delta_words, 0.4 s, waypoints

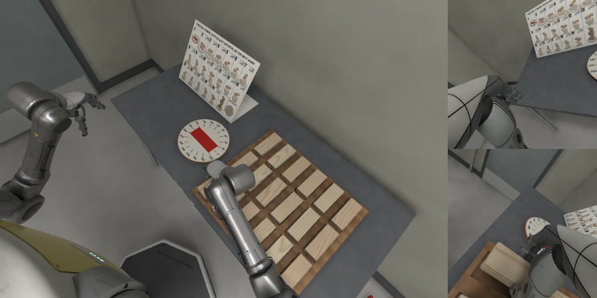R -31 809 337, 0 100 0, -61 0 79, 44, tips 14 21 134, 26 81 135, 7 81 135, -11 43 68. L -458 638 506, 0 100 -1, -11 -1 -99, 104, tips 9 10 133, 25 -112 135, 6 -113 135, -11 -113 131. Base. Camera 1587, 0 86 52, 100 -1 0

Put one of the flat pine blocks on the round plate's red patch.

R left 15 up 29 away 38 cw 17 close 15t501521495i499489498m500489497r500501495 L right 0 B500500500
